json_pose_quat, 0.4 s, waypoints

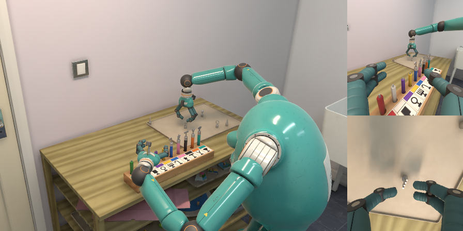R 499 -432 59, -1 1 -100, -97 26 1, 29, tips 0 -24 129, 12 23 131, -12 23 131. L 476 82 186, 18 -98 -5, -98 -18 -7, 79, tips 0 49 145, 12 -48 147, -12 -48 147. Base. Camera -15 1279 977, 29 -85 -45, -94 -34 3
{"right": {"position": [0.499, -0.432, 0.059], "rotation": [0.001, 0.608, -0.794, -0.006], "gripper": 0.029, "thumb": [0.000, -0.024, 0.129], "index": [0.012, 0.023, 0.131], "middle": [-0.012, 0.023, 0.131]}, "left": {"position": [0.476, 0.082, 0.186], "rotation": [0.424, 0.541, -0.481, 0.545], "gripper": 0.079, "thumb": [0.000, 0.049, 0.145], "index": [0.012, -0.048, 0.147], "middle": [-0.012, -0.048, 0.147]}, "base": [0.000, 0.000, 0.000]}

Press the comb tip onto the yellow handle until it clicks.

{"right": {"position": [0.500, -0.436, 0.055], "rotation": [0.000, 0.606, -0.795, -0.002], "index": [0.012, 0.023, 0.130]}, "left": {"gripper": 0.080}}
